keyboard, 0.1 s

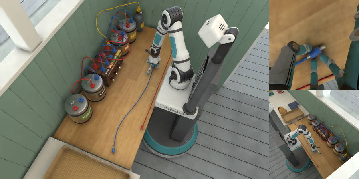R 171 1376 1086, 2 99 10, 98 0 -22, 29, tips 0 -22 147, 113 -37 129, 13 18 147, -13 18 147, -111 -36 131. Base. Camera 1395, 0 86 51, 100 0 0

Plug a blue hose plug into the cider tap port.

-
